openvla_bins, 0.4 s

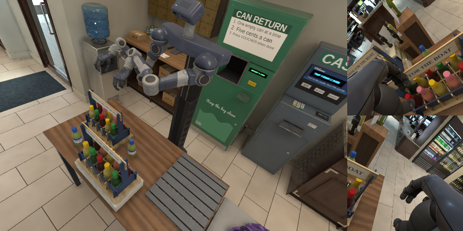R -520 -336 1231, -33 78 52, -71 15 -68, 38, tips 15 20 124, 24 73 125, 7 74 125, -10 40 66, -21 39 60. L -362 -189 1128, -18 78 59, 55 -42 72, 23, tips 15 -28 124, 23 -66 125, 6 -66 126, -10 -40 64, -22 -39 59. Base. Camera 1013, 15 -72 -67

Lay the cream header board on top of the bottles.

128 128 128 128 128 128 103 128 128 128 128 128 128 128 128 128 128 128 128 128 128 128 129 127 128 128 128 128 61 128 128 128 128 128 128 128 128 128 128 128 129 128 128 128 128 128 128
